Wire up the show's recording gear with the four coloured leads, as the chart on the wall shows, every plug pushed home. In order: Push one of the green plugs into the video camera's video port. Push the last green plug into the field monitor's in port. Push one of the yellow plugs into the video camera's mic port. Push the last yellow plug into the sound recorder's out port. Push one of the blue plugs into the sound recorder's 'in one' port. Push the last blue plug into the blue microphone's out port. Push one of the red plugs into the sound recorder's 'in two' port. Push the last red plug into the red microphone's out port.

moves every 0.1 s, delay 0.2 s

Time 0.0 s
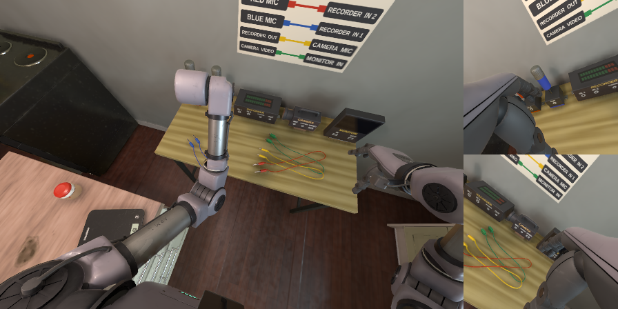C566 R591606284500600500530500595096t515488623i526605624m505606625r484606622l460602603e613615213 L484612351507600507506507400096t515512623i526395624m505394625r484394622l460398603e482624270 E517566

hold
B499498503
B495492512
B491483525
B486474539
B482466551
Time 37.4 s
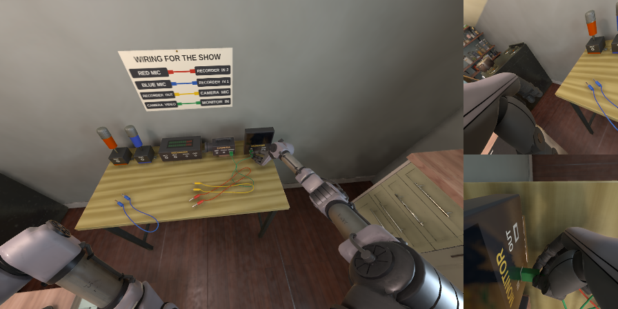C549 R535680410415520550514598485003t514540623i522560626m505557627r488543556l472540550e586625311 L390615267496600509592507461096t515512623i526395624m505394625r484394622l460398603e462627230 E454549

R499496505
R500498501501501500500
R500500499
R501501498500500500500
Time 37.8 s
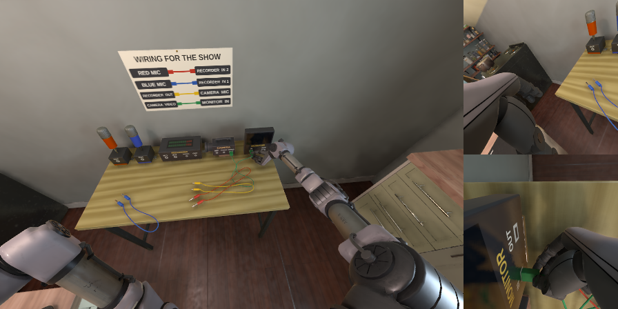C549 R535680410416520550514598485003t514540623i522560626m505557627r488543556l472540550e587626310 L390615268496600509592507461096t515512623i526395624m505394625r484394622l460398603e462627230 E454549

hold
Rt506535481i498479491m500478487
Rt506534483i498480492m500479488
Rt506535481i498479491m500478487
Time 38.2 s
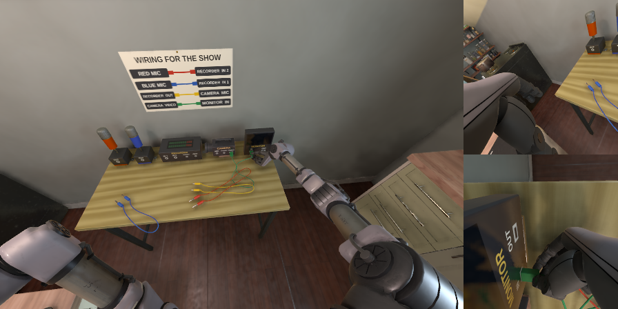C549 R535680410416519550514598485003t514539624i522560626m505556627r488543556l472540550e587626310 L390615268496600509592507461096t515512623i526395624m505394625r484394622l460398603e462627229 E454549

Rt506536480
Rt505526488i499485494m500485491r500499502l500499502
R502500498t502506497i500497498m500499496r500499505l501498505
Rt501490500i501505499m500508498r500497509l500499506
R503500497t501488501i501506500m500509499l500500506
R505499496t500487501i501506500m500509500r500499505l500499504
R508497496t500495500i500503500m500504500
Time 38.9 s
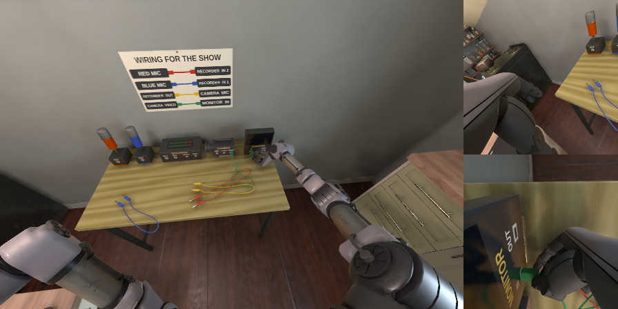C549 R536680410416519550514598485012t515535623i522563625m505561625r489540563l473539556e588626309 L390615268496600509592507461096t515512623i526395624m505394625r484394622l460398603e462627229 E454549

R512495494500500499500t500499500i500500499m500500501l500499501
R516493491500500497500t500501500i500499500m500499500
R518491491501500492500m500499500
R518490493501499488500
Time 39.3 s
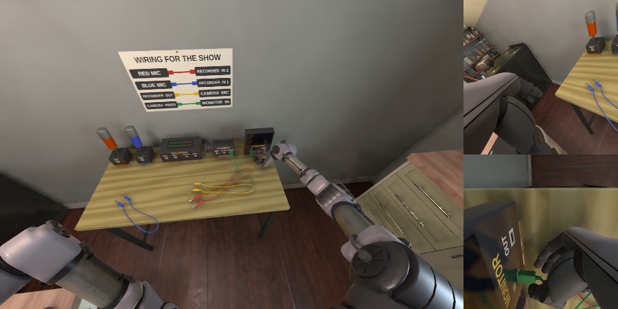C549 R539679407416520550515598485024t515527624i522566625m505567625r489540566l473538559e596624307 L390615268496600509592507461096t515512623i526395624m505394625r484394622l460398603e462627229 E454549

R516490496501499485500
R516490497502500483500
R513490494503499482500
R511489491503497483500
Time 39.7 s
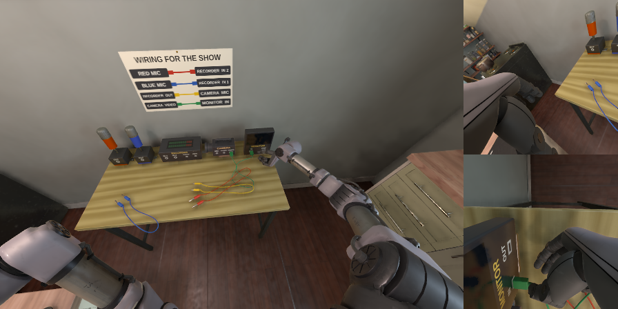C549 R547675405421535550532594487024t515527624i522566625m505566625r489540566l473538559e603621306 L390615268496600509592507461096t515512623i526395624m505394625r484394622l460398603e462627229 E454549

R503489484504493486500
R497489477505490488500
R492491471505488491500
R489491471505487493500
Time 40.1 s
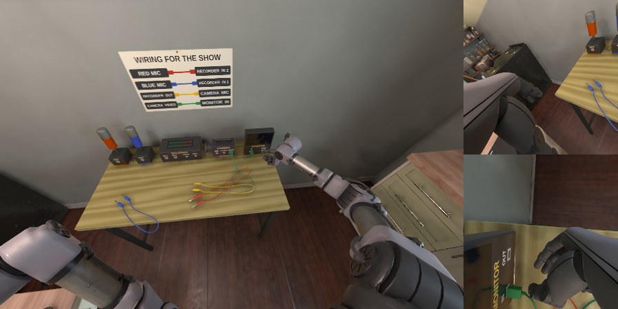C549 R550671400427549547553584494024t515527624i522566625m505566625r489540566l473538559e609618304 L390615268496600509592507461096t515512623i526395624m505394625r484394622l460398603e462627229 E454549

R490493477503489495500
R493495485502492496500
R497497493501496498500
hold
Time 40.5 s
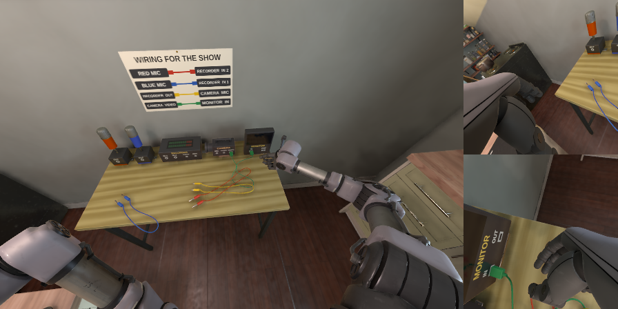C549 R547668389425554539561578508024t515527624i522566625m505566625r489540566l473538559e616612302 L390615268496600509592507461096t515512623i526395624m505394625r484394622l460398603e462627229 E454549

hold
hold
Rt500499501i500502501m500499500
R500500500t500491502i501511503m500493496
Rt499477502i502525502m500479476
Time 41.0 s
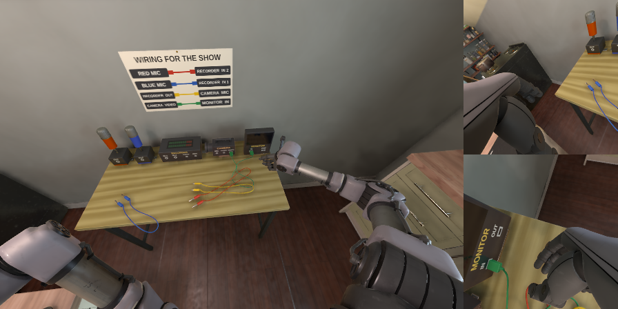C549 R546668388425555537562578510024t515527624i522566625m505566625r489540566l473538559e616611302 L390615268496600509592507461096t515512623i526395624m505394625r484394622l460398603e462627229 E454549

Rt500468499i503532499m500478459
Rt500471497i502526497m500489464
Rm500500477
Rm500500489
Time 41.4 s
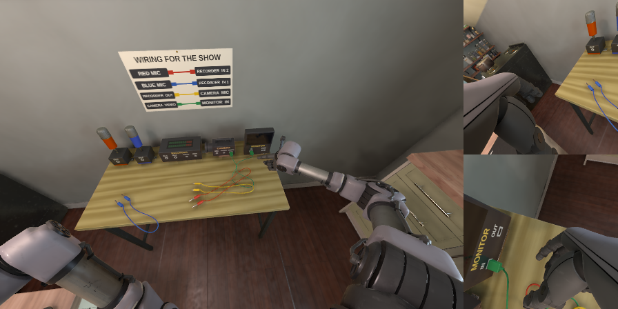C549 R546668388425555537562578510055t515500626i525597627m505543591r489540566l473538559e616611302 L390615268496600509592507461096t515512623i526395624m505394625r484394622l460398603e462627229 E454549

Rm500500494
hold
R500500499500499500500t500507501i499493501
R499501498501497498500t500510501i499489501
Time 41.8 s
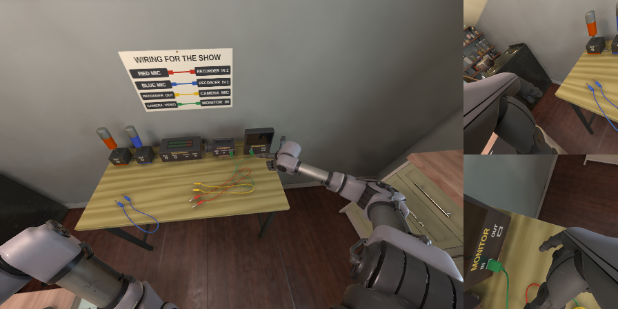C549 R546668388425555537562578510071t515488623i526605624m505543575r489540566l473538559e616611302 L390615268496600509592507461096t515512623i526395624m505394625r484394622l460398603e462627229 E454549

R498501497503493496500t500512501i499488501
R496502495504489494500t500510498i499490497
R496503493505485492500t500511492i499490492
R495503493506484491500t500511488i499490488
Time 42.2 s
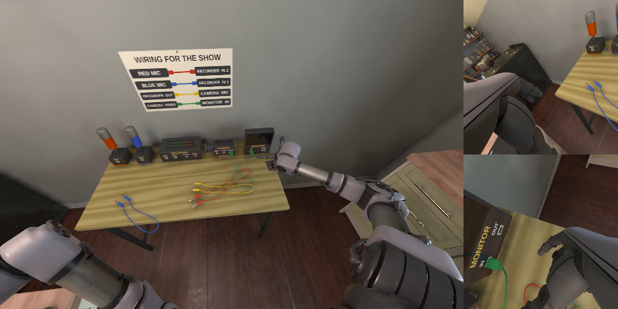C549 R545668386425557534564575517053t515500624i525592626m505544574r489540566l473538559e616612301 L390615268496600509592507461096t515512623i526395624m505394625r484394622l460398603e462627229 E454549

R494503492506483491500t501510487i500491488
R494503492506483491500t500509491i499491492
R495503492506483491500t500510496i499491497
R494504492506483491500t500510499i499490499
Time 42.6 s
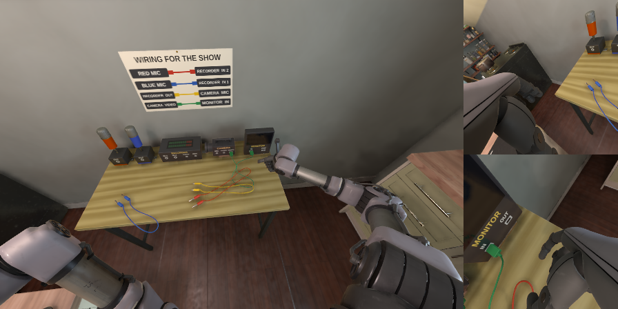C549 R543670383426564521566565538031t516515611i524578612m505544574r489540566l473538559e615616299 L390615268496600509592507461096t515512623i526395624m505394625r484394622l460398603e462627229 E454549

R494504492506484491500t500505500i499495500
R494503492506484491500i499495500
R494503492506483491500
R494503492506483491500t500501500
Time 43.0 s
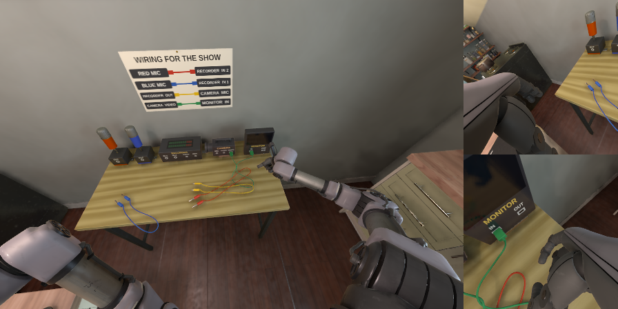C549 R541671379431572510563552559016t515524609i523568610m505544574r489540566l473538559e614620297 L390615268496600509592507461096t515512623i526395624m505394625r484394622l460398603e462627229 E454549

R494503492506483491500t500502500
R494503492506483491500t500503500
R493503491506483492500t500501499i500497499
R493503491507483491500t501508497i499491496m500500498r500500498l500500498
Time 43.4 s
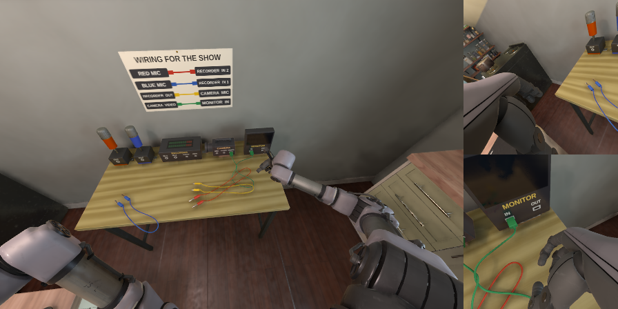C549 R539673375440580501552538577013t515526609i523565610m505544574r489540566l473538559e612624294 L390615268496600509592507461096t515512623i526395624m505394625r484394622l460398603e462627229 E454549

R493504491507483491500t500501500i500501500m500499500r500500499l500500501
R493504491506484491500i500503501m500500501r500500501l500500501
R494503491506484491500m500500501r500500501
R494503491506483491500
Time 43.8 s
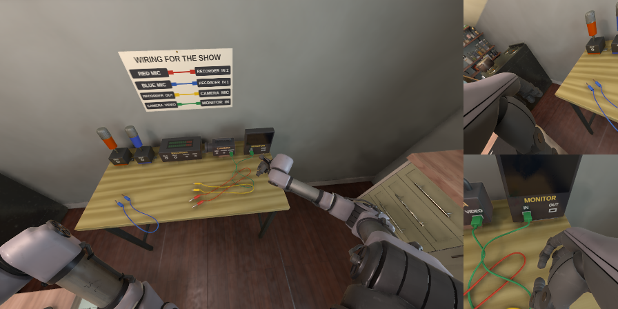C549 R537674372450587496538526589006t516531607i522560608m505544573r489540565l473538559e610628292 L390615268496600509592507461096t515512623i526395624m505394625r484394622l460398603e462627229 E454549

R493503491506483491500i500501500
R492504491506483491500
R493504490506483491500
R494504490506483491500
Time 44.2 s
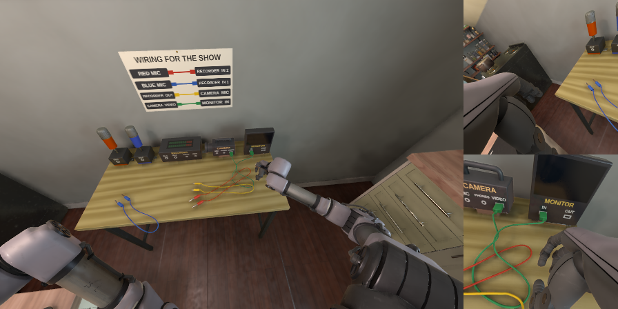C549 R535676368465593493515513598011t515528609i522564609m505543574r489540566l473538560e606633288 L390615268496600509592507461096t515512623i526395624m505394625r484394622l460398603e462627230 E454549

R494503491506483491500
R493503491506484492500
R494503492505487493500
R496503494503490494500
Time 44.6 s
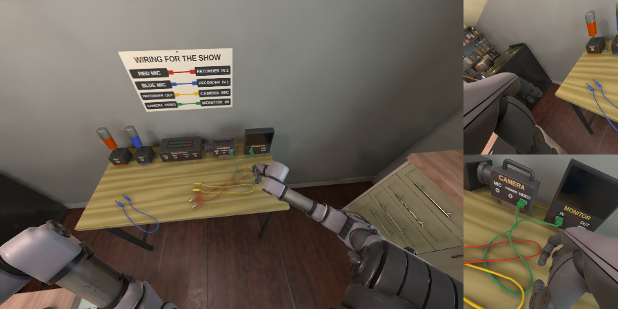C549 R533678364479598494492504600011t515528609i523565609m505543574r489540566l473538560e604637284 L390615268496600509592507461096t515512623i526395624m505394625r484394622l460398603e462627229 E454549

R498501497502494497500
hold
hold
hold
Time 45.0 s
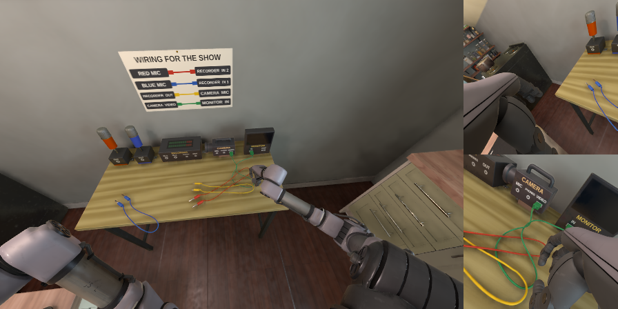C549 R531679362486599497479500598011t515528609i523565609m505543574r489540566l473538560e603639282 L390615268496600509592507461096t515512623i526395624m505394625r484394622l460398603e462627230 E454549

B501501500
B506504501
B515511505
B526520509
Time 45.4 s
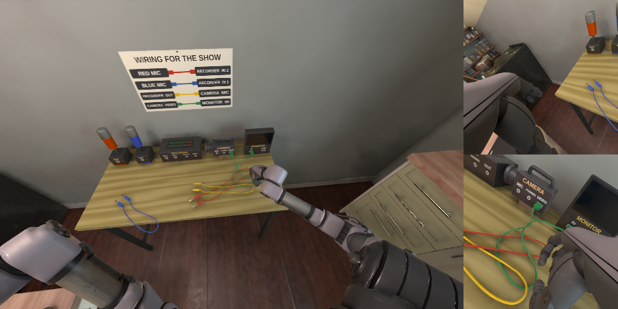C549 R531679362486599497479500598011t515528609i523565609m505543574r489540566l473538560e602639282 L389615267497600509592507461096t515512623i526395624m505394625r484394622l460398603e461627230 E454549

R497500500500500500500 B537528512
R497500500 B546534514
B551537516
B551538517
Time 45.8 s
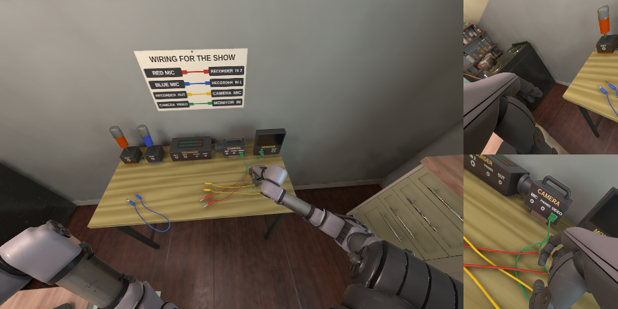C549 R523682364486599497479500598011t515528609i523565609m505543574r489540566l473538560e594642285 L382618269496600509592507462096t515512623i526395624m505394625r484394622l460398603e454630232 E454549

B550537516
B545534515
B538529512
B528521509
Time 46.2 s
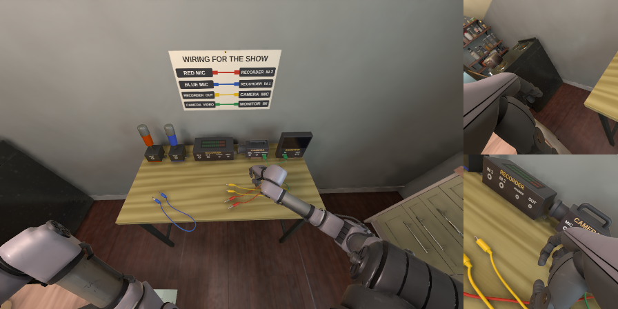C549 R522682363486599497479500598011t515528609i523565609m505543574r489540566l473538560e593642283 L381618268496600509592507461096t515512623i526395624m505394625r484394622l460398603e453631230 E454549

B516512505
hold
hold
hold
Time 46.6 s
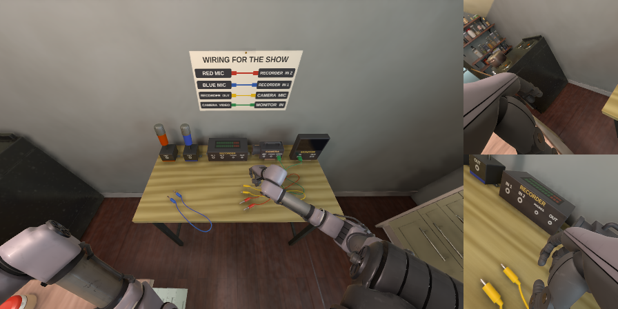C548 R527680363486599497480500598011t515528609i523565609m505543574r489540566l473538560e598641283 L386616269496600509592507461096t515512623i526395624m505394625r484394622l460398603e458629230 E454549

hold
hold
hold
R496504500
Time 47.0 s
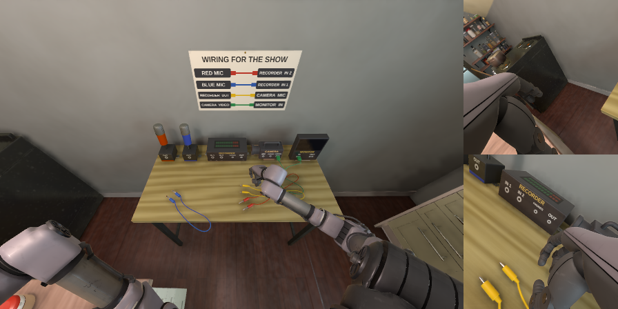C548 R528681363486599497480500598011t515528609i523565609m505543574r489540566l473538560e599641283 L386617269496600509592507461096t515512623i526395624m505394625r484394622l460398603e458629231 E454549

R490508499
R482515497500501500500
R479519497
R483522497
R490521498
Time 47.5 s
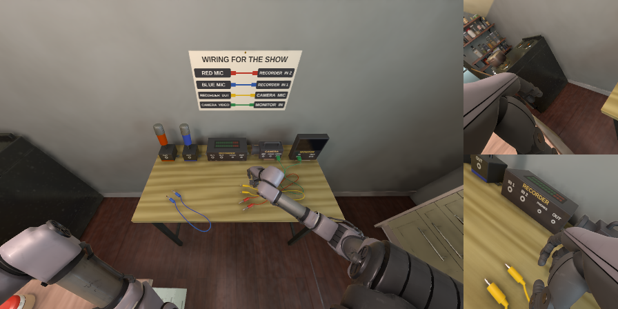C548 R523685362486599497480500598011t515528609i523565609m505543574r489540566l473538560e588648279 L386617269496600509592507461096t515512623i526395624m505394625r484394622l460398603e458629231 E454549

R497518499
R499516500
R500511500
R500507500
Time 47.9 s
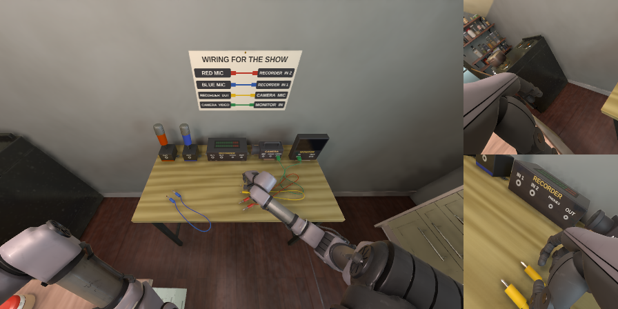C548 R519693362486599497480500598011t515528609i523565609m505543574r489540566l473538560e582651275 L386617269496600509592507461096t515512623i526395624m505394625r484394622l460398603e458629231 E454549

R500504500
hold
hold
R500502499t501504500i500497500
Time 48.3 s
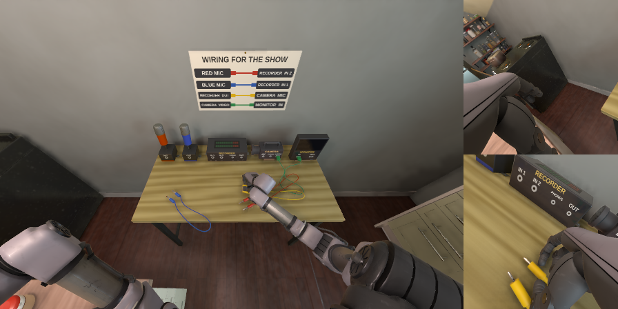C548 R519695362486599497480500598011t515528608i523565609m505543574r489540566l473538560e582651275 L386617269496600509592507461096t515512623i526395624m505394625r484394622l460398603e458629231 E454549

Rt500505500i499495500
hold
R500502499i500495500
Ri499495500
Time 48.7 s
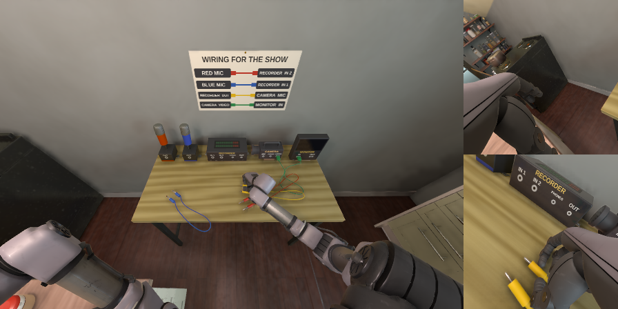C548 R519695362486599497480500598005t515532608i522561609m505543574r489540566l473538560e582651275 L386617269496600509592507461096t515512623i526395624m505394625r484394622l460398603e458629231 E454549

Rt500497500i500500501
Rt501502499i500498498m500500499r500500499l500500499
Rt501506497i500495496m500500497r500500497l500500497
Rt501510496i499492495
